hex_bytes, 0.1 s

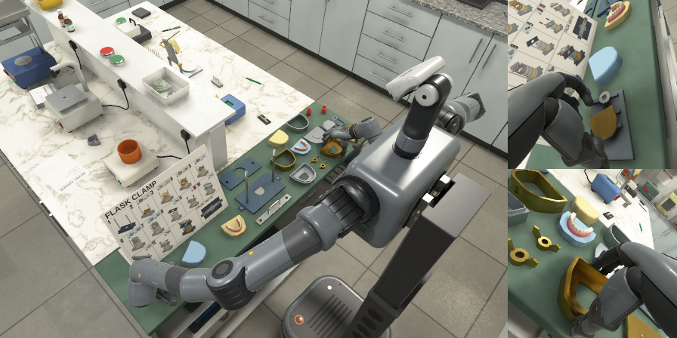R 354 1258 1146, -6 100 4, -80 -7 59, 80, tips 17 -2 124, 28 95 126, 6 95 125, -17 95 121. L -301 1236 515, -10 99 4, -17 2 -98, 30, tips 17 -15 108, 27 -78 109, 6 -44 75, -13 -40 67. Base. Camera 2180, 0 78 63, 100 0 0

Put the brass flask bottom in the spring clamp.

80E8097A880080080051D800800800800800800800800800800800800800800800800800800B1E800800800800800800800800800800800800800800800
